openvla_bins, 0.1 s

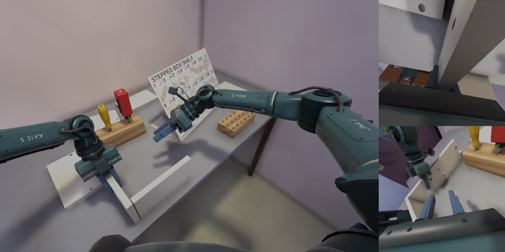R -106 31 593, -79 60 12, -14 -37 92, 34. L -230 187 545, 32 88 35, 72 -47 51, 18. Base. Head -22 42. Camera 579, 0 -74 -67

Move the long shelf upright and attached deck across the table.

128 128 128 128 128 128 78 128 127 128 128 128 128 0 128 128 128 128 128
